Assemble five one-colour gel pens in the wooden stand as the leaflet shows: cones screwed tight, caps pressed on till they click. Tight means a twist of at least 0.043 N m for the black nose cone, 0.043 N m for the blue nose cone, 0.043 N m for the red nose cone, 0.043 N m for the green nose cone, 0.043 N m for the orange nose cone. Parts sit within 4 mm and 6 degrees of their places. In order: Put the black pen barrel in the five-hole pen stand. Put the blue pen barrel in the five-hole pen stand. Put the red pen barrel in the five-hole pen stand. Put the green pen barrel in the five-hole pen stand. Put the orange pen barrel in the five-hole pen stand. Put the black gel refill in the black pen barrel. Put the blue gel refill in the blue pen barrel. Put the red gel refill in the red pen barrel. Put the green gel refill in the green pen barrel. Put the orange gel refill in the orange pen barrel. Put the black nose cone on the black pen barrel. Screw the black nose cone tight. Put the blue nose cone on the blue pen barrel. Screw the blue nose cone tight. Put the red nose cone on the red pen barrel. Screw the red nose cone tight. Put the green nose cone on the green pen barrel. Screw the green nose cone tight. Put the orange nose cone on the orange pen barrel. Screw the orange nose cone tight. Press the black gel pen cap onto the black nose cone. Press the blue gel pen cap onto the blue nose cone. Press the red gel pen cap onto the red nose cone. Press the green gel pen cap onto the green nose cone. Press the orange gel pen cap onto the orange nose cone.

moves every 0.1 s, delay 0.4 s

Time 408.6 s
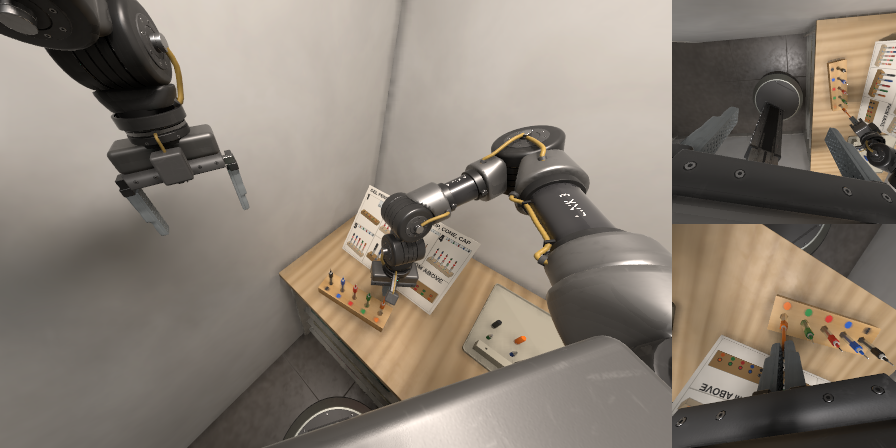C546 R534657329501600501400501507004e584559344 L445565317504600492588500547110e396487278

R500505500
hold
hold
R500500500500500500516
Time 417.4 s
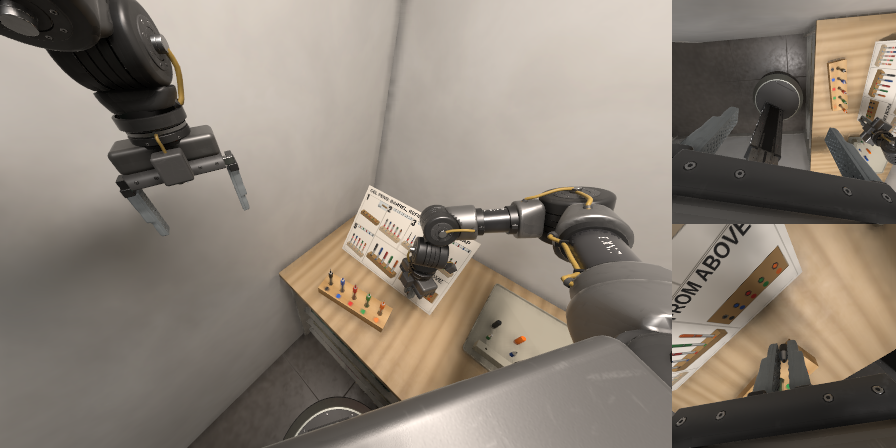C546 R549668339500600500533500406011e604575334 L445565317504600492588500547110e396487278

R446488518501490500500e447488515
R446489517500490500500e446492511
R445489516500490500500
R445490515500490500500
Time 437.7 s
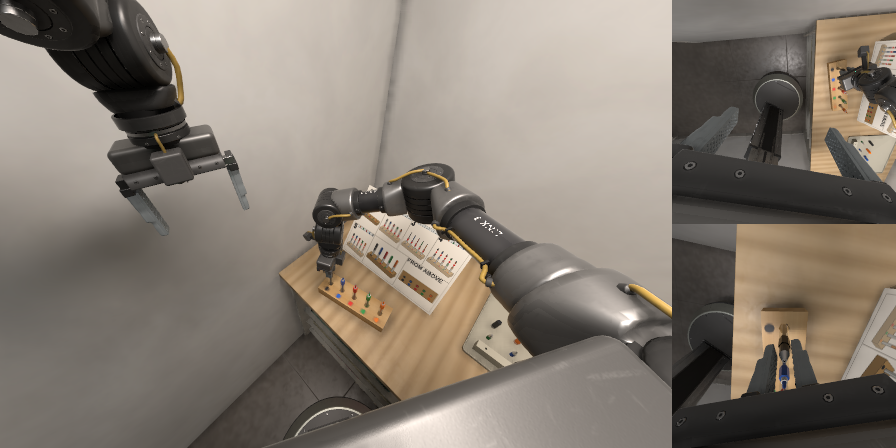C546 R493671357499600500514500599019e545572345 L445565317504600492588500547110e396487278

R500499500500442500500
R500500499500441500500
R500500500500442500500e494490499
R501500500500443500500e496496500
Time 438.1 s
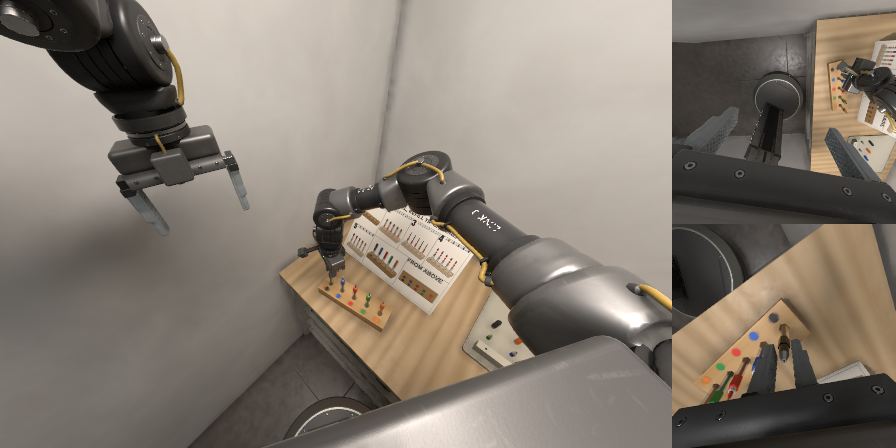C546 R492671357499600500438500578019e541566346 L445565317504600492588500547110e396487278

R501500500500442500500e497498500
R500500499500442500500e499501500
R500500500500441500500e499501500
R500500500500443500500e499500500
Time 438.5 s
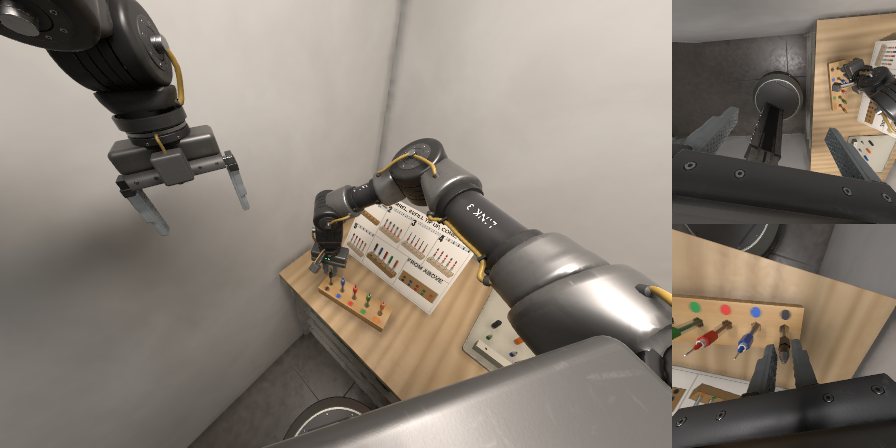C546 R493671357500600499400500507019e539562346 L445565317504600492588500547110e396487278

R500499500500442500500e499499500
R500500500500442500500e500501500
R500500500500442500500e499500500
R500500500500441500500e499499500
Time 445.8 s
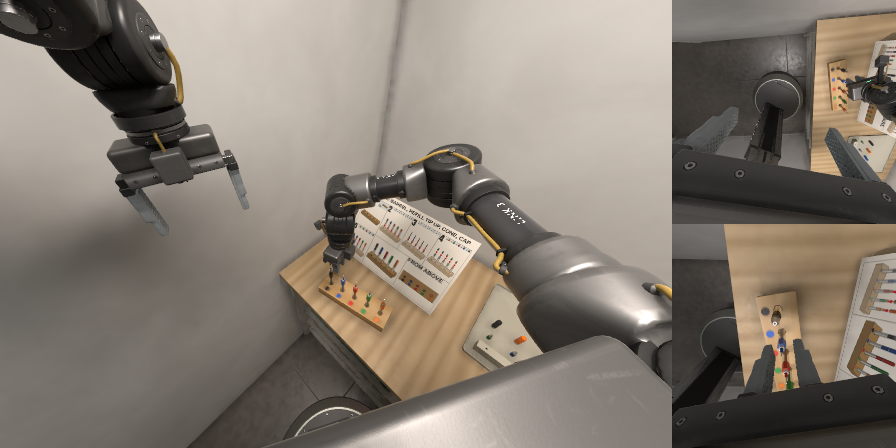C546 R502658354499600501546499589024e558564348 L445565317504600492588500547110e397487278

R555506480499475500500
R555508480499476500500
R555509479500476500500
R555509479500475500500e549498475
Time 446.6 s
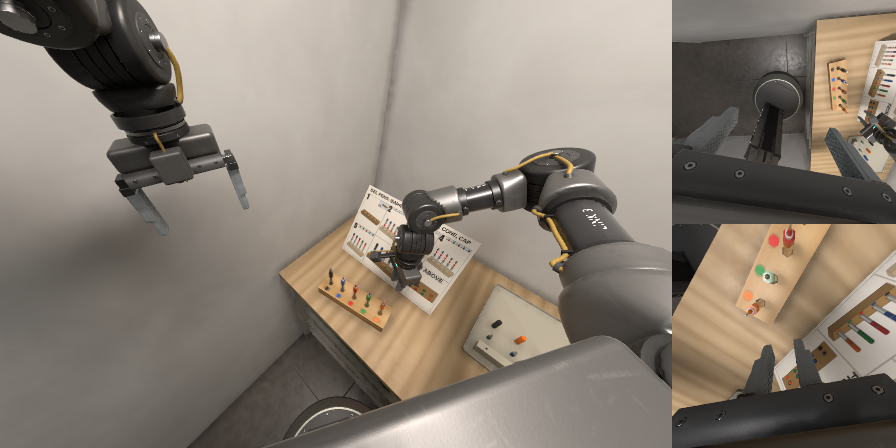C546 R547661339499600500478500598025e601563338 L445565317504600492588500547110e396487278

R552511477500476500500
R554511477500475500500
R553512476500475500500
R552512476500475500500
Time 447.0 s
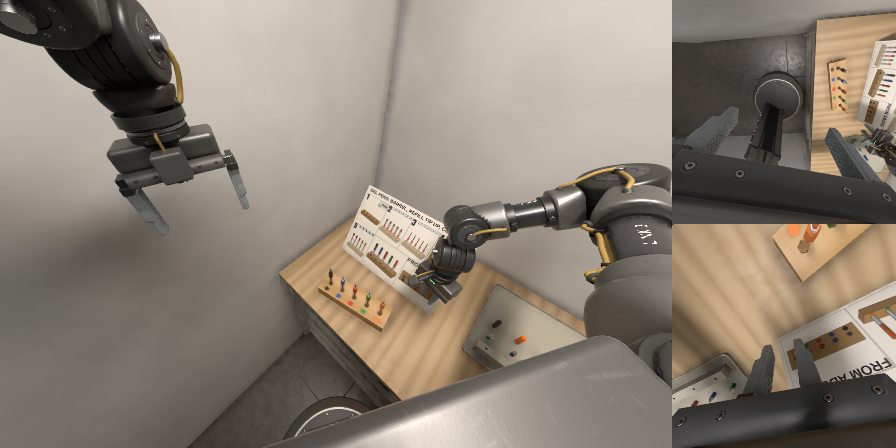C546 R572666329500600500442500582025e625563320 L445565317504600492588500547110e396487278

R552512476500475500500
R552512476500475500500
R551514475501475500503
R550515475501475500500
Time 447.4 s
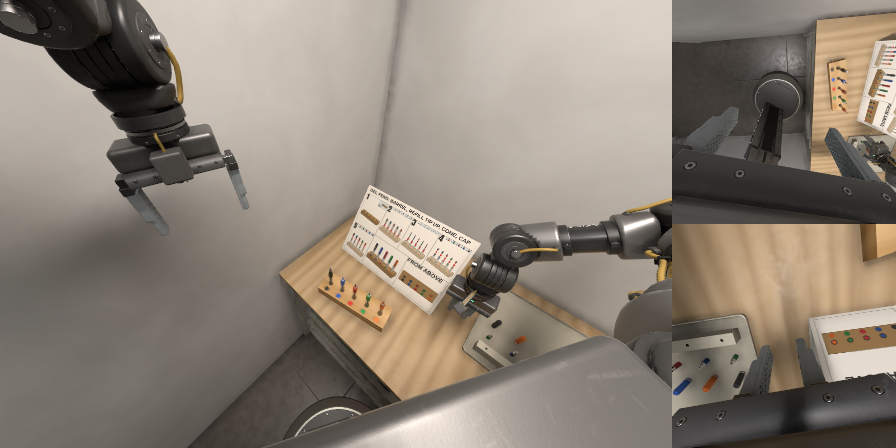C546 R593670319500600499418500557030e640563300 L445565317504600492588500547110e396487278

R551517474500475500500
R547518476500475500495
R537520481501478500500
R525520488501483500500
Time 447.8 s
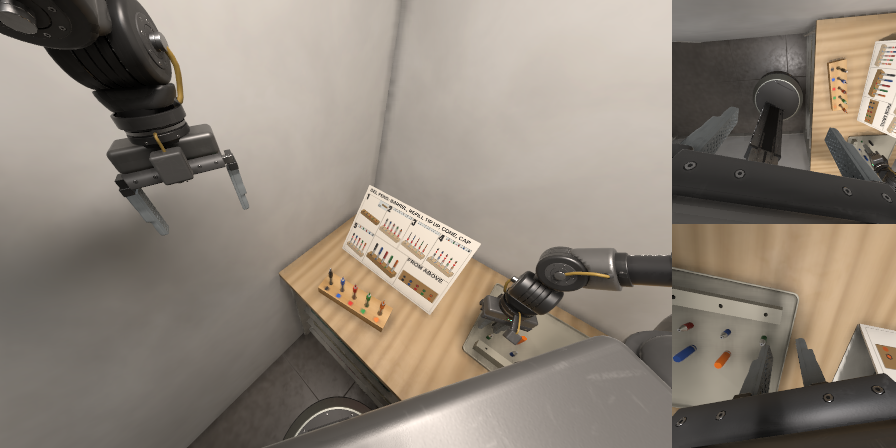C546 R614676309500600500403500526034e649560282 L445565317504600492588500547110e396487278

R512513494500491500500
R504505498
hold
hold
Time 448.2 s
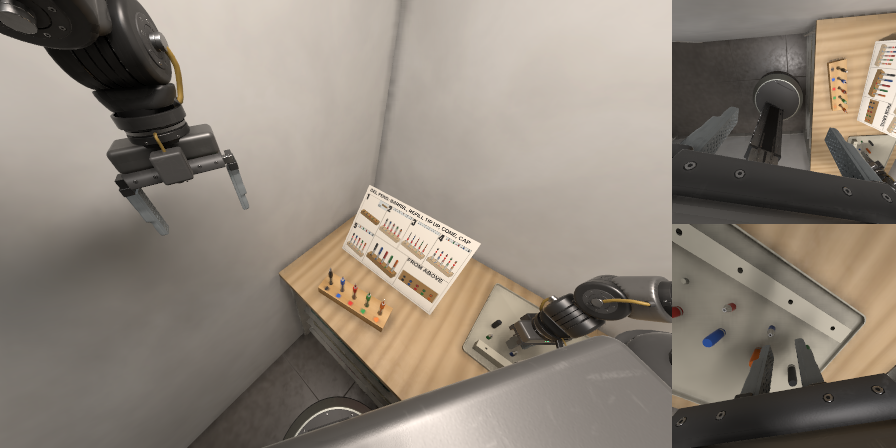C546 R631684301500600500400500494028e650560277 L445565317504600492588500547110e396487278

hold
hold
hold
R500508500
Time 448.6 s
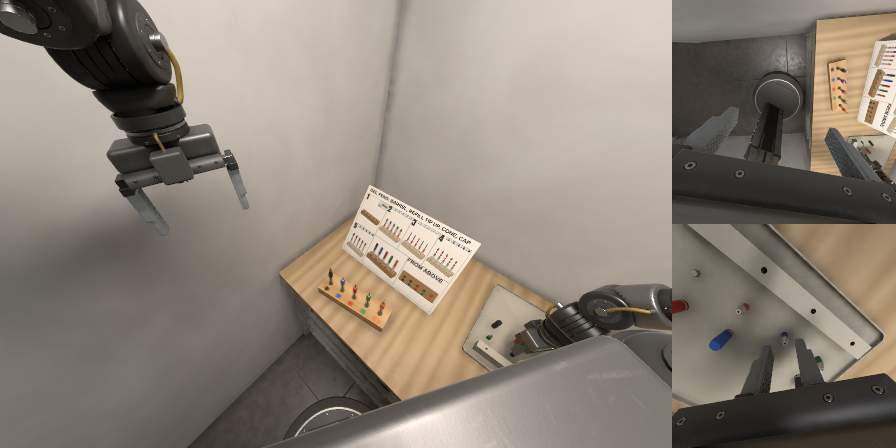C546 R633686299500600500401500489028e650560277 L445565317504600492588500547110e396487278

R500517500
R499521500
R499520501e493513515
R500515500e496511507
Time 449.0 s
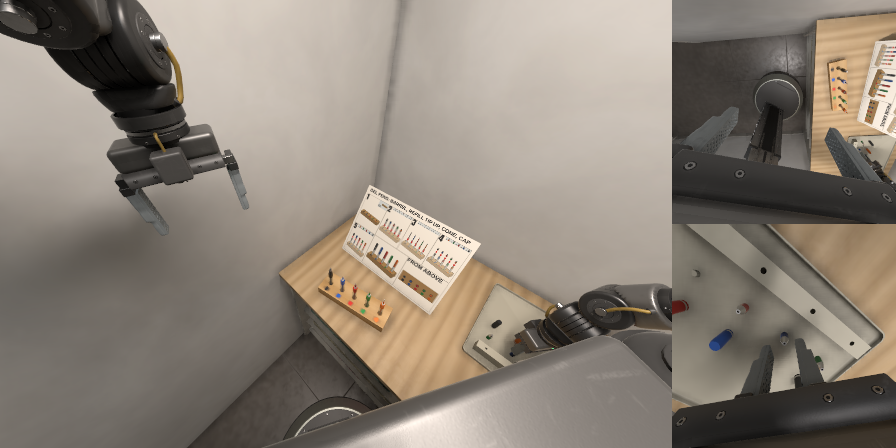C546 R633687300500600500401500489028e650561278 L445565317504600492588500547110e396487278

R500510499
hold
hold
hold
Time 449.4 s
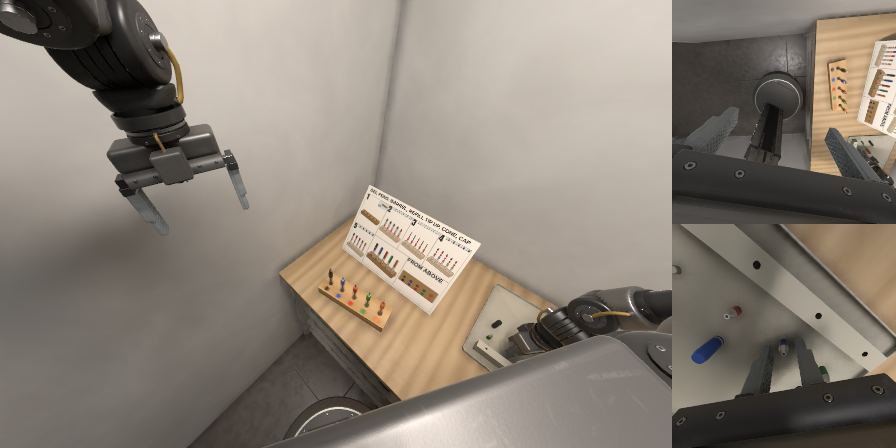C546 R633694300500600500401500489028e648564284 L445565317504600492588500547110e396487278

R500500500500500500480
hold
hold
hold
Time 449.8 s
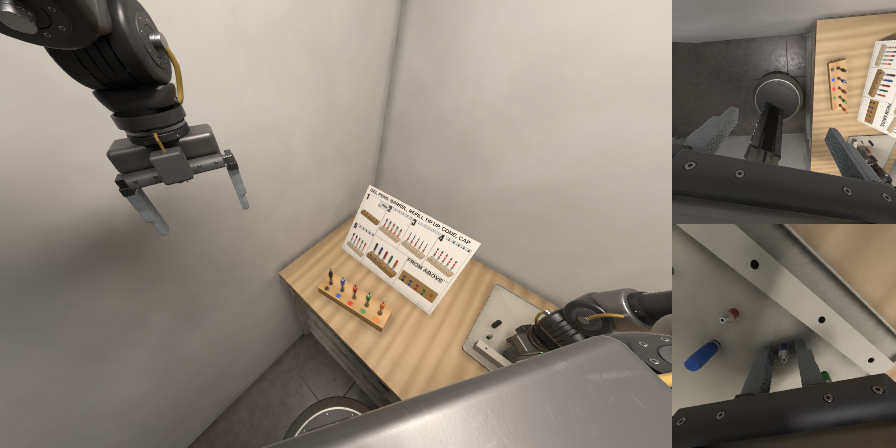C546 R633696300500600500401500489028e647567285 L445565317504600492588500547110e396487278

hold
R499500499500500500497
R499500500500500500504
hold
R500499500
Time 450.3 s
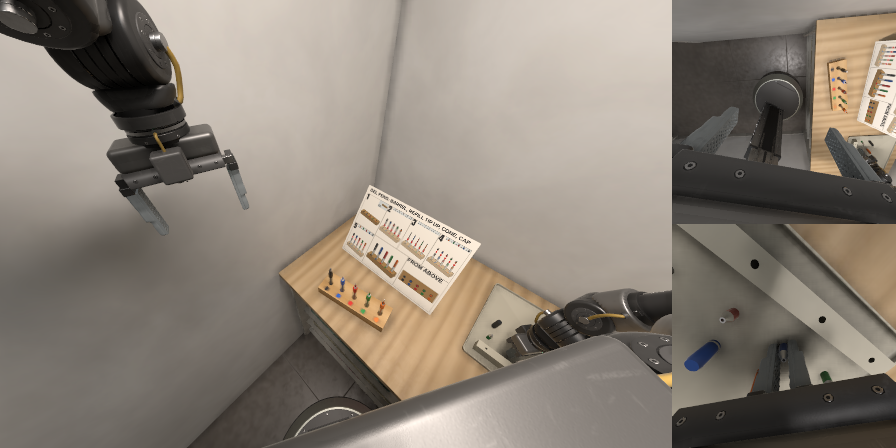C546 R633696300500600500401500489011e647567285 L445565317504600492588500547110e396487278

hold
hold
R500491500
R498482501500498500500
R489476506500492500500
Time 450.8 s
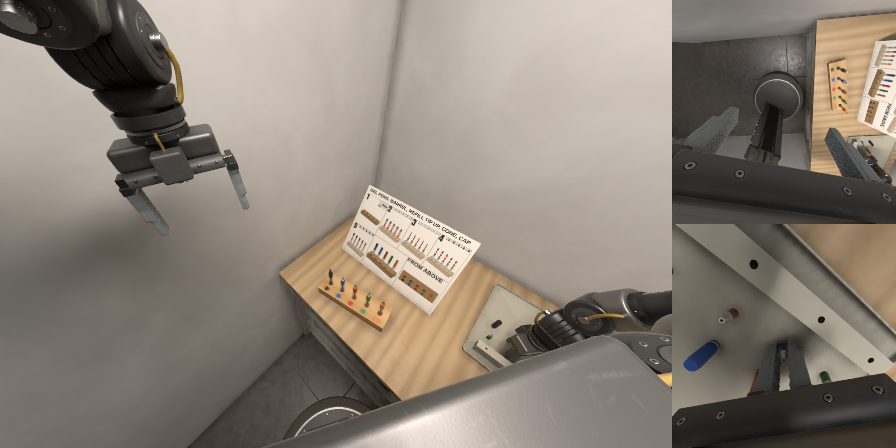C546 R633696300500600500401500489011e647567285 L445565317504600492588500547110e396487278

R476475513500484500500
R463476520500478500500
R454480525500475500500
R451484526500474500500
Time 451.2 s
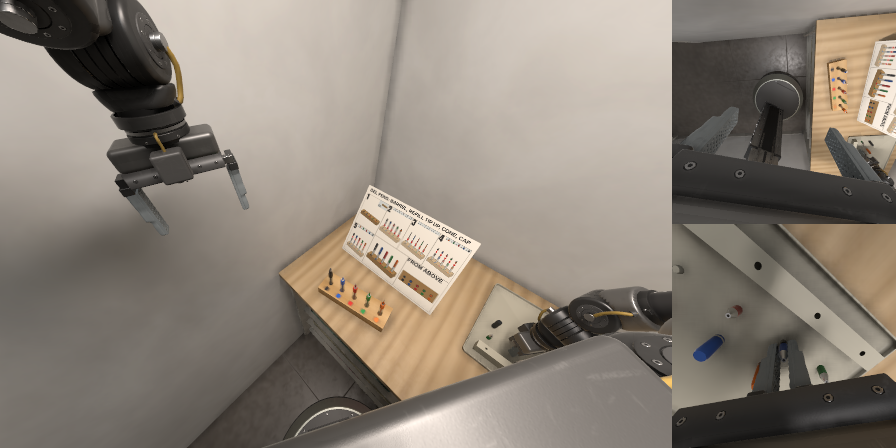C546 R632690301500600500401500484011e649563281 L445565317504600492588500547110e396487278

R449485525500473500500
R448485525500472500500
R448486524500473499500e479509542
R448487523499473499500
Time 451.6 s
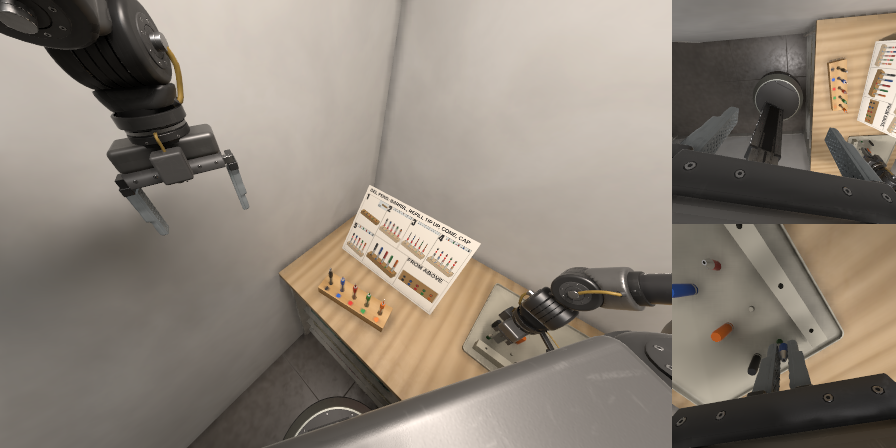C546 R615681310500600500412500453011e647563286 L445565317504600492588500547110e396487278

R447486523499473500500
R446486522500472500500
R447487522500472500500
R446487521500472500500
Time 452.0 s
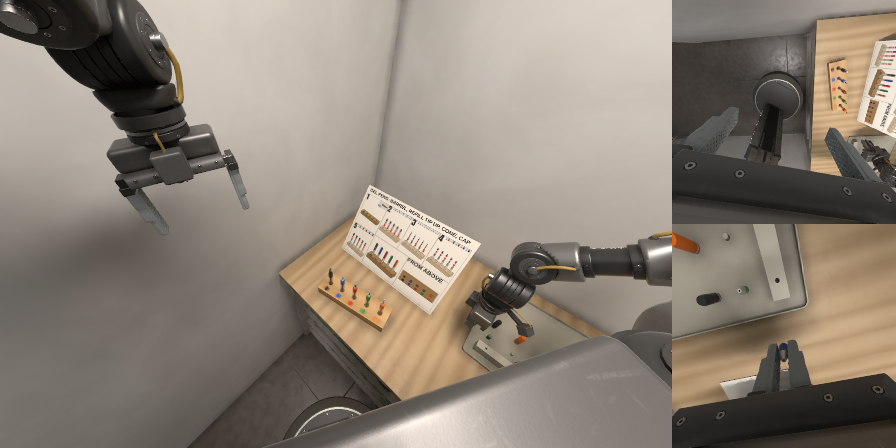C546 R594676320500600500436500423011e639567302 L445565317504600492588500547110e396487278

R447486520500473500500
R446486519500473500500e451495541
R446486519500473500500e448493538
R445486518500473500500
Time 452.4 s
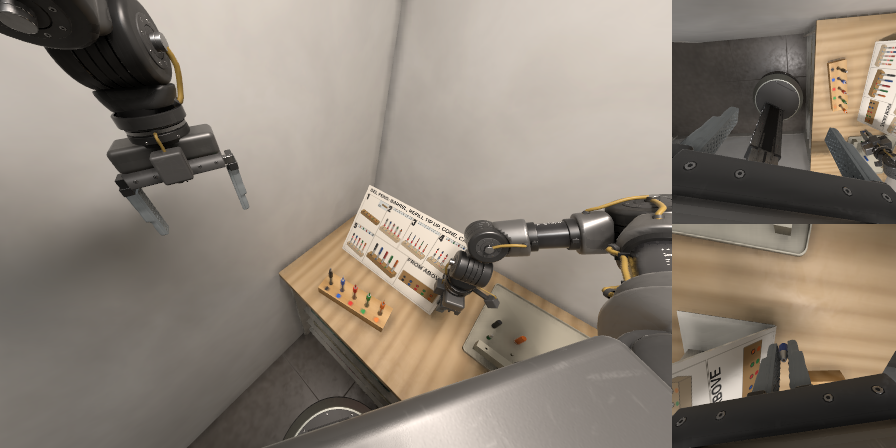C546 R575671328500600500466500406011e628570316 L445565317504600492588500547110e396487278

R445487517500473500500
R445487517500474500500
R445487516500474500500
R445488516500474500500
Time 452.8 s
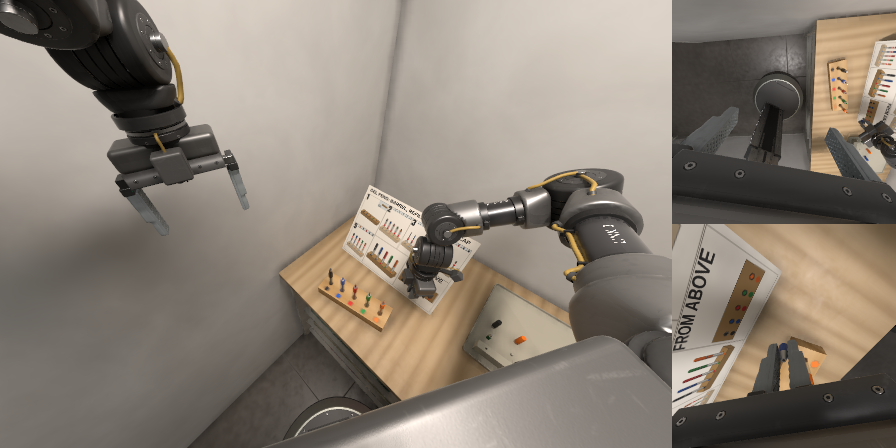C546 R553665336500600500504500400011e609569332 L445565317504600492588500547110e396487278

R444489515500474500500
R444492515500474500500
R445495514500475501500
R456504510501478501500
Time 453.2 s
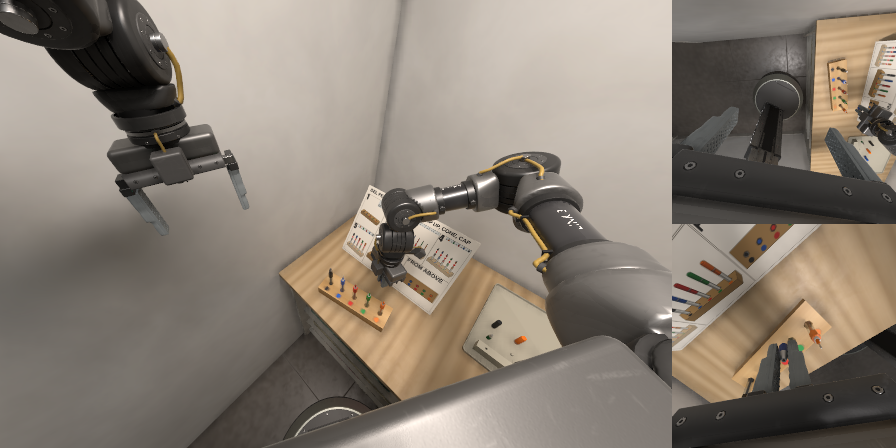C546 R528659343500600500545500411011e582566344 L445565317504600492588500547110e396487278

R470510507501484500500
R486509503500491500500
hold
hold
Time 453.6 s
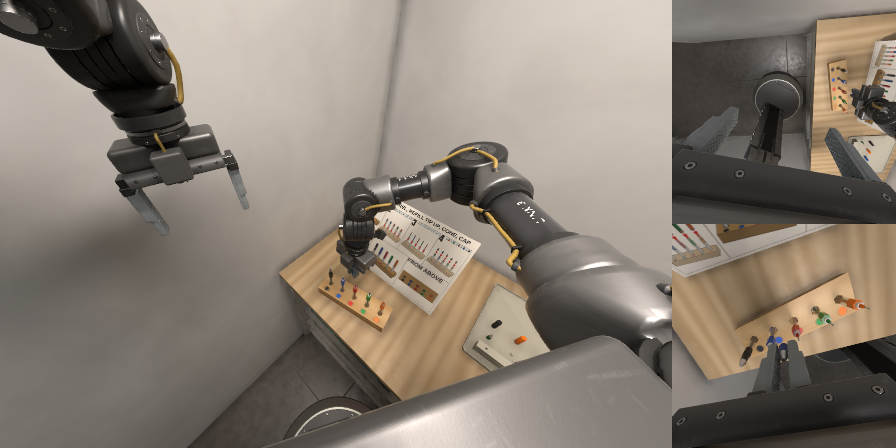C546 R508657348500600500571500429011e566564347 L445565317504600492588500547110e397487278

hold
hold
R500506500501500500500
R500513501
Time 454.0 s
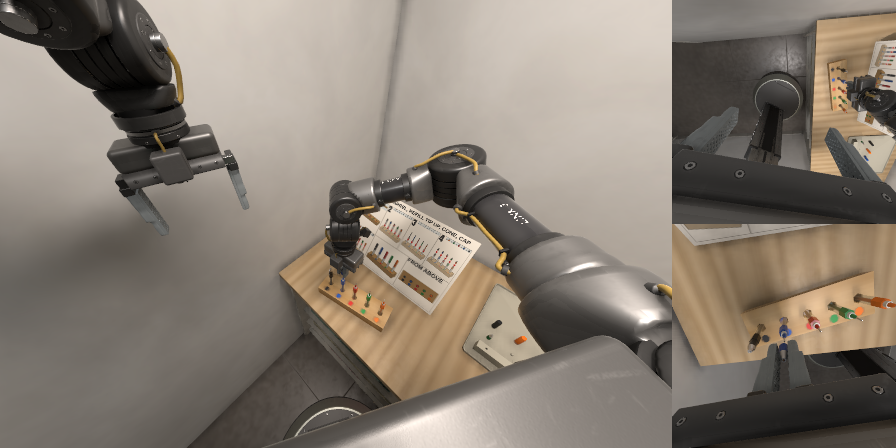C546 R503660350500600500578500438011e557565347 L445565317504600492588500547110e397487278

R500517500
R500517500
R501514500
R500508500
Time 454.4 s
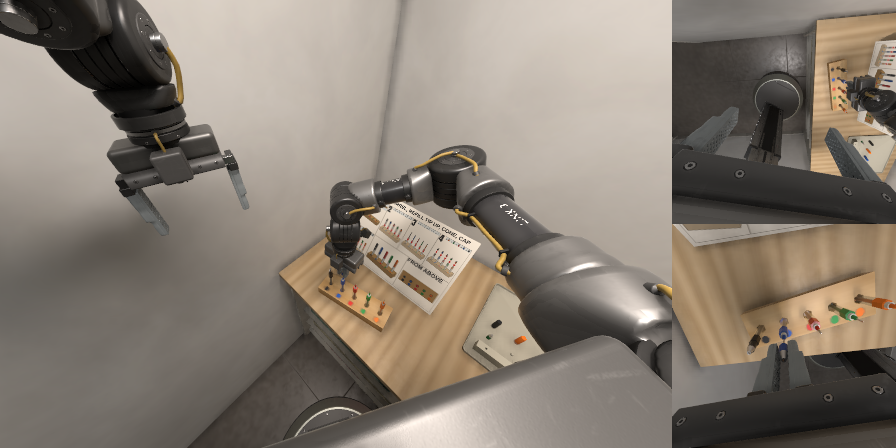C546 R503663350500600501578500438011e557567347 L445565317504600492588500547110e397487278

R500505500
R500504499
R500503499500500499500
R500501500
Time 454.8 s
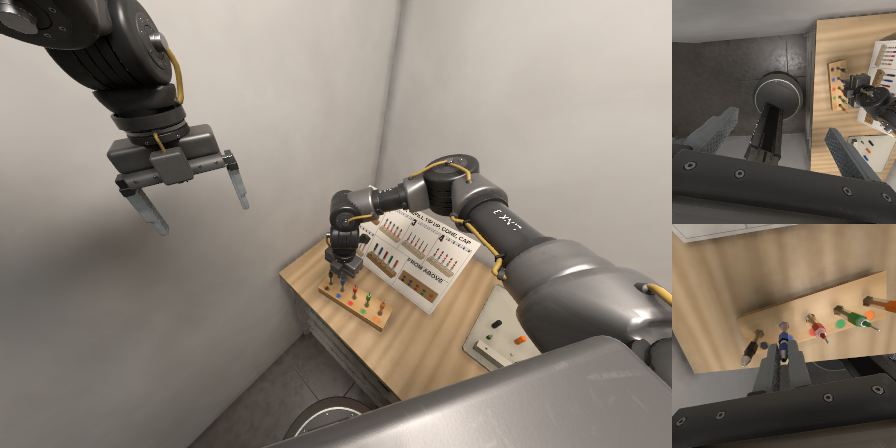C546 R503668350500600501578501438011e556571346 L445565317504600492588500547110e396487278

hold
hold
R501500500500522500500
R501500500500545500500
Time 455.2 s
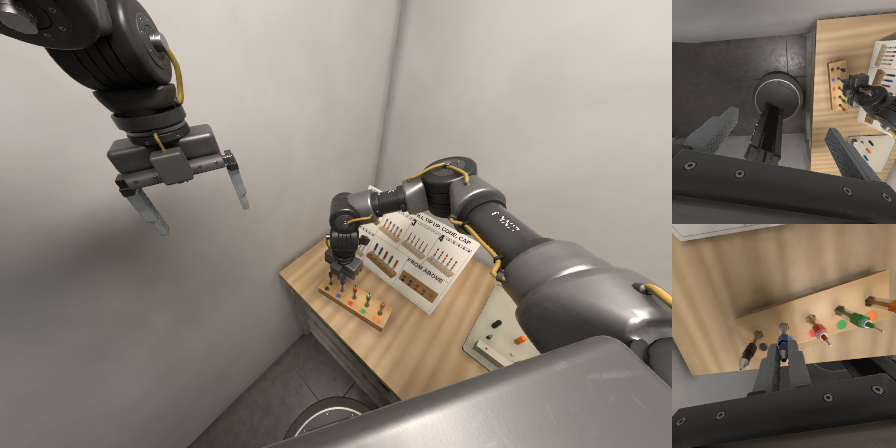C546 R503669350501600501578500438011e556571346 L445565317504600492588500547110e396487278

R500500500500558500500
R500501500500558500500e500506499
R501501500500559500500e499500500
R501500499500558500500
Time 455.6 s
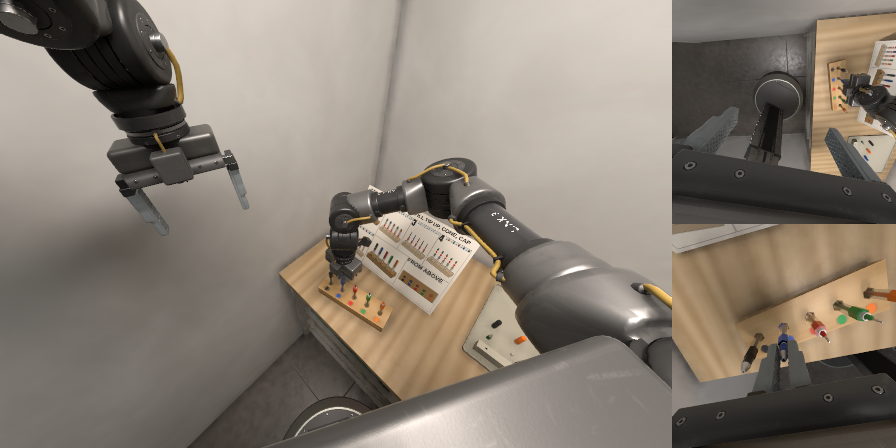C546 R503669350501600500565500424011e556572346 L445565317504600492588500547110e397487278

R500500499500558500500e500500500
R500500500500558499500
R500501500500558499500e498499500
R500501499500558500500e500500500
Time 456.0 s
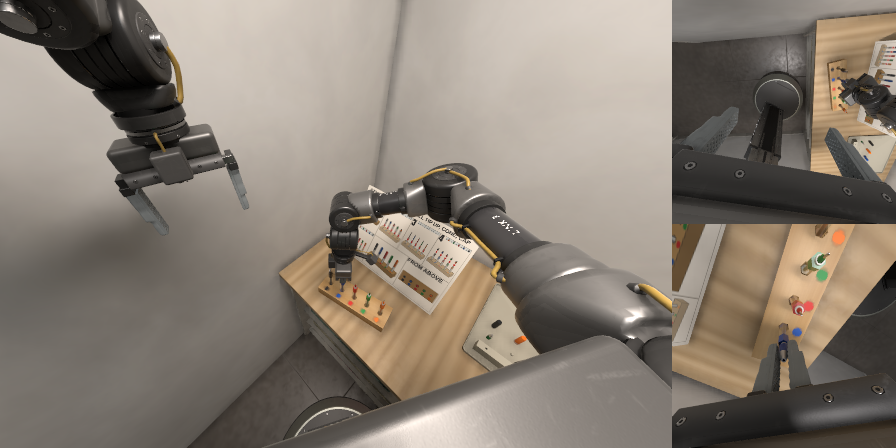C546 R503669350500600500478500402011e558575346 L445565317504600492588500547110e397487278

R500500499500558500500
R500500499499558500500e501501500
R500501500499558500500
R500500500500558500500e499497501
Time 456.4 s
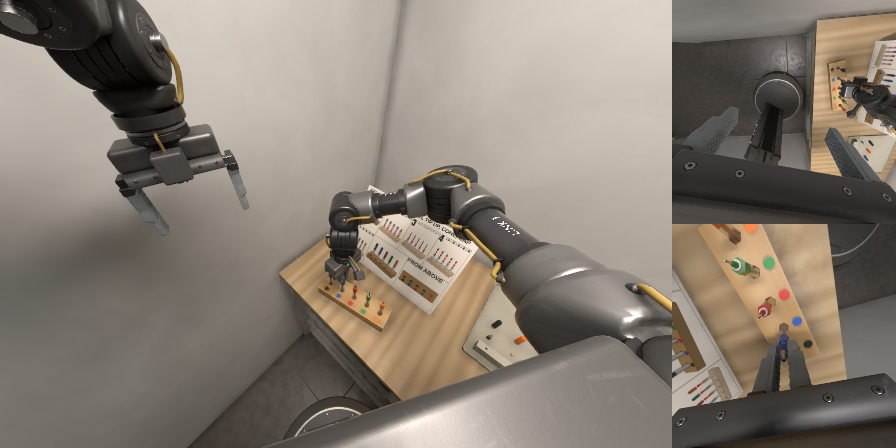C546 R503669350500600500414500449011e557575346 L445565317504600492588500547110e396487278

R500500499500558500500
R499500499500558500500e499496501
R500501499500558500500
R500500500500558500500e500499500
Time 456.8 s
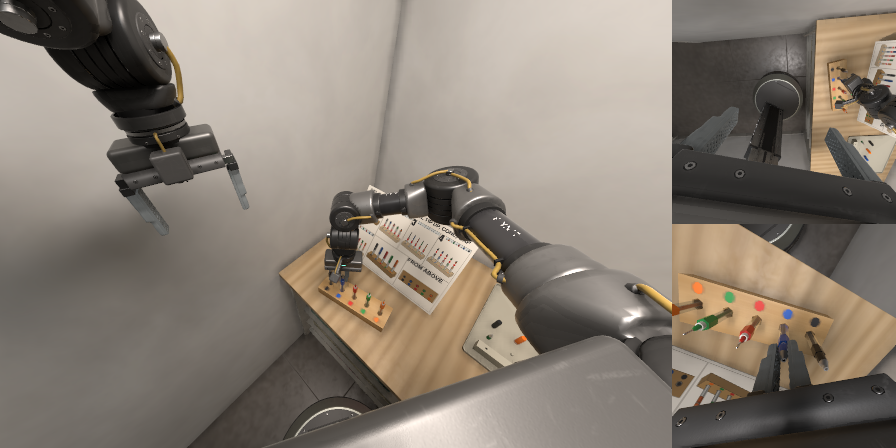C546 R503669350500600499402500518011e558576345 L445565317504600492588500547110e396487278

R500500500499558501500e501500500
R500500500500557501500e500496501
R500501500500558500500e500500500
R499500500500559500500e501503499
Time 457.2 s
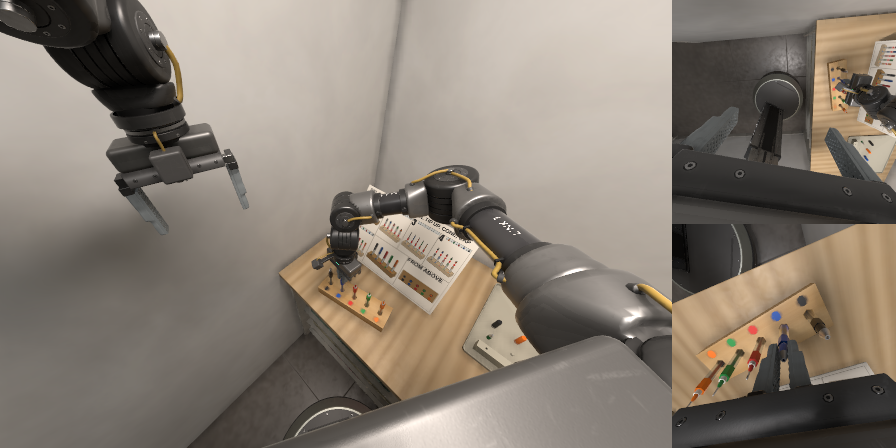C546 R503669350500600500455500589011e558576346 L445565317504600492588500547110e397486278

R499500500499559500500e498500500
R500501500500554500500
R500500500500535500500
R500500500500515501500
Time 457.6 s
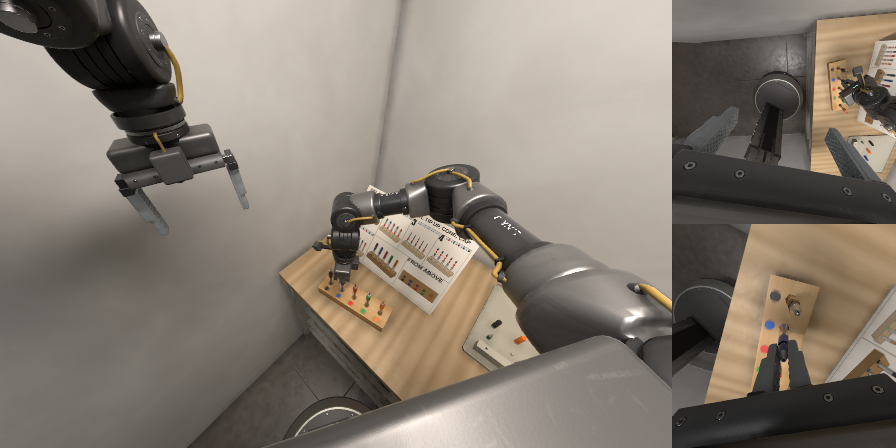C546 R503669350499600501524500597011e558575346 L445565317504600492588500547110e396487278

R500500500
hold
hold
R499500500500500500514
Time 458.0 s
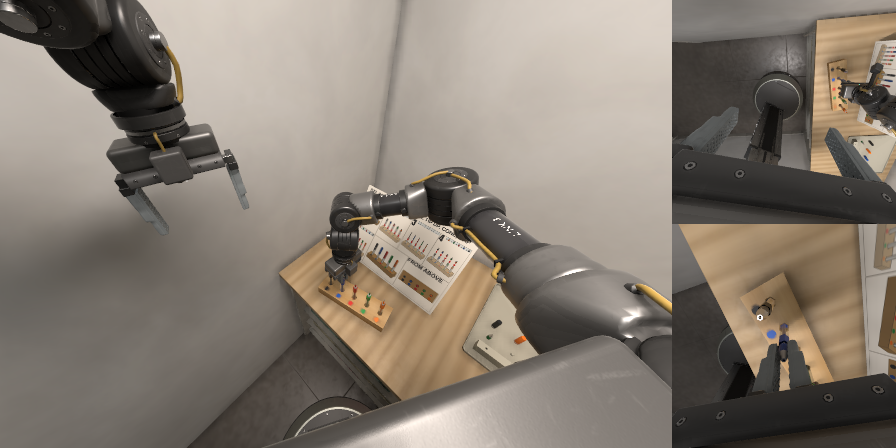C546 R503669350500600501576500564011e558577345 L445565317504600492588500547110e397487278

R500500500500500500508
hold
R500500500
hold
hold
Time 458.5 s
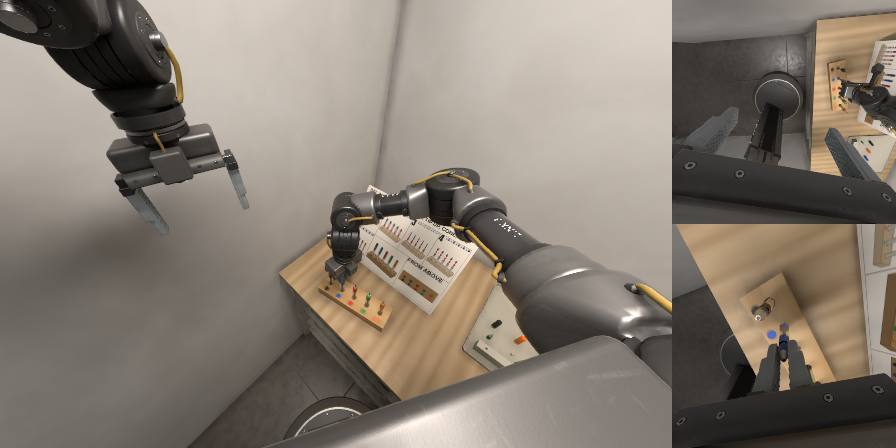C546 R503669350500600501577500564011e558577345 L445565317504600492588500547110e396487278

R500500499500488500500
R500500499500466500500e497491502
R499500500500449500500
R500500500500443500500
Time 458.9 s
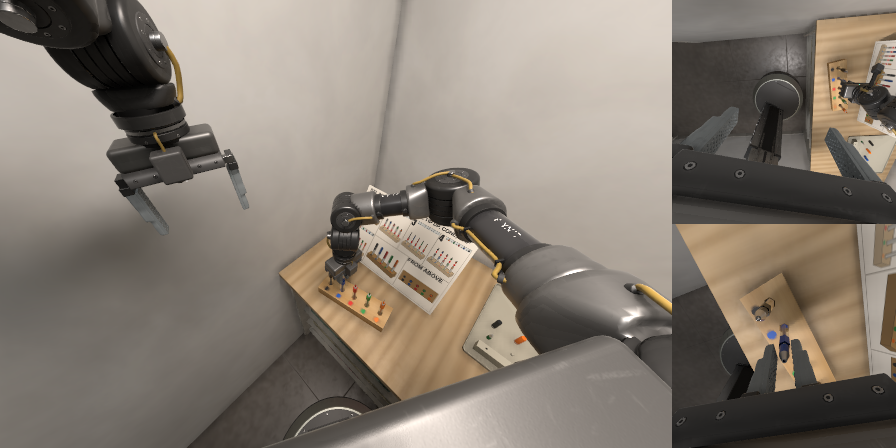C546 R503669350499600501577500564019e558577345 L445565317504600492588500547110e396487278

R500500500500441500500
R501500500500441500500e493484503
R500499500500442500500
R500499500500442500500
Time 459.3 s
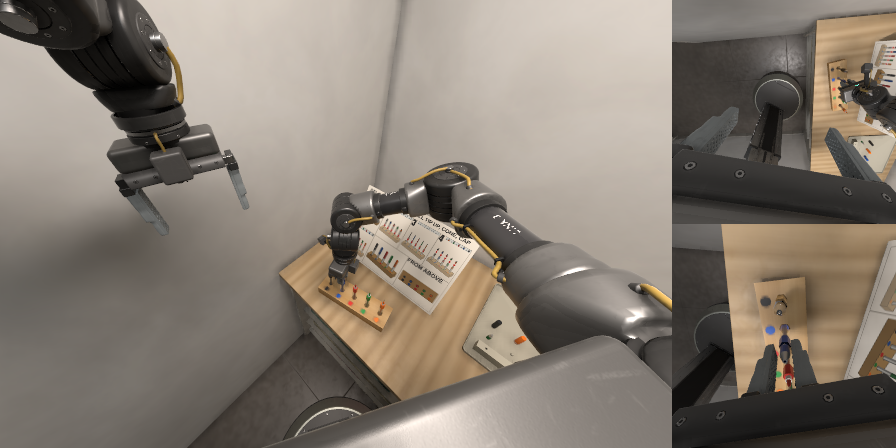C546 R503670350499600500536500593019e557574346 L445565317504600492588500547110e396487278

R500499499500442500500
R501500500500442500500
R500500500500442500500e490485501
R500500500500442500500
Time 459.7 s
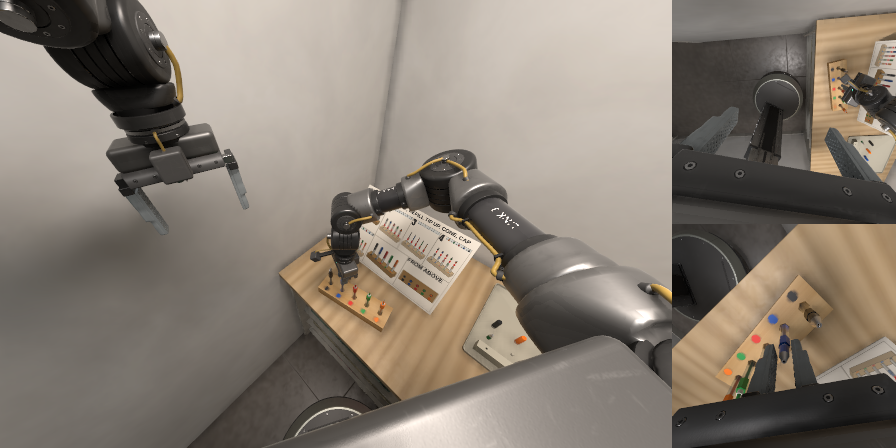C546 R503669350499600499447500585019e554567347 L445565317504600492588500547110e396486278

R500499500500443500500e495493500
R500499500500443501500e501500500
R501501499500442500500e500502500
R501501500500441500500e498501500
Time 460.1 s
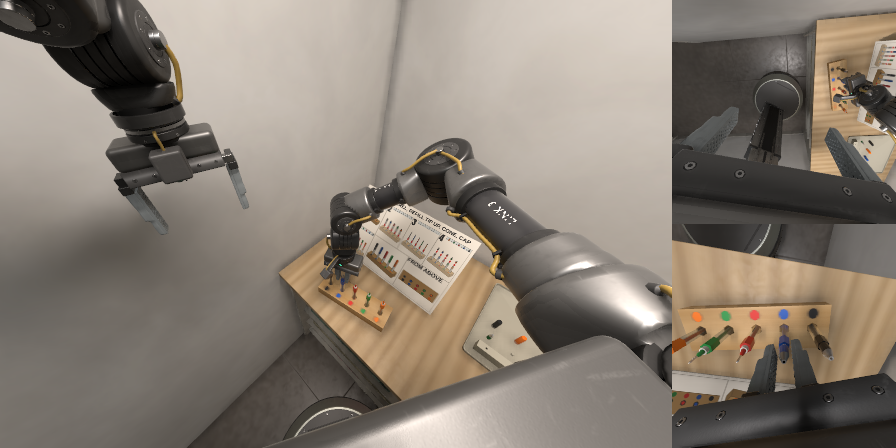C546 R503669350500600499404500529019e552563347 L445564317504600492588500547110e396486278

R500500500500442500500e497500500
R499499500500443500500e500500500
R500500499500442500500
R500499500500442500500e500501500
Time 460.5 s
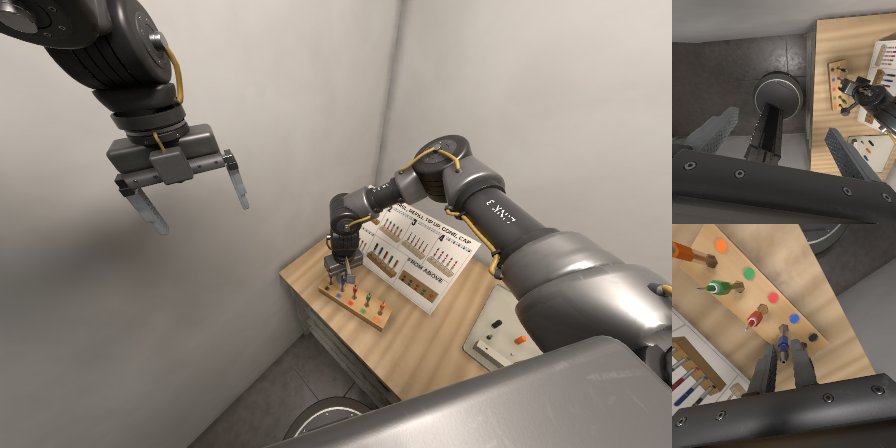C546 R503669350501600499413500450019e550561347 L445565317504600492588500547110e396486278

R500499500500441500500
R500501500500442500500e500502500
R500501500500442500500e500501500
R500500500499443500500e503504500
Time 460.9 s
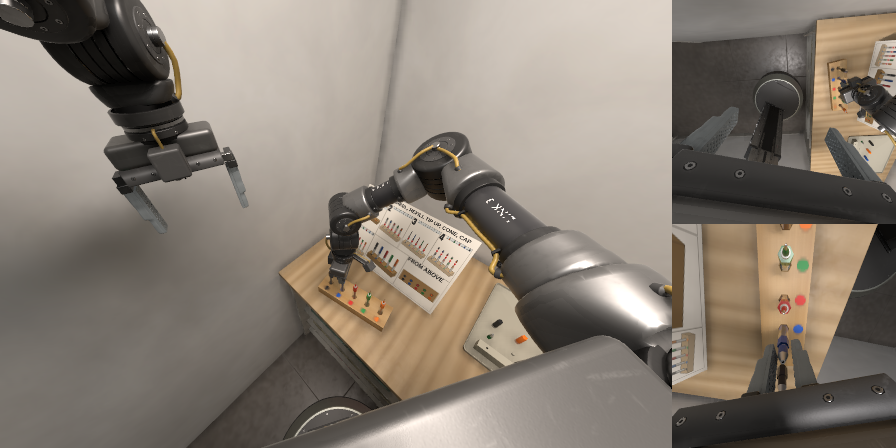C546 R503668350501600500477500403019e550560347 L445564317504600492588500547110e397486277

R500499501500455500500
R501500500500476500500
R500499500
hold
